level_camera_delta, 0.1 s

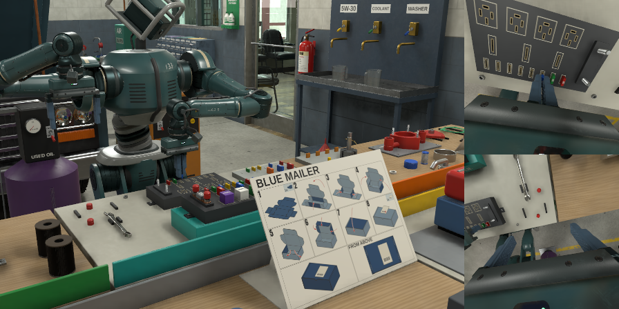R -431 306 1320, 0 100 -1, -84 0 -54, 110. L -167 517 1499, 1 100 0, -84 0 -54, 4. Base. Camera 1431, 0 29 96, 100 0 0

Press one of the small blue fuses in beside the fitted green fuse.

R500500500 L500504500500500500496 B500500500
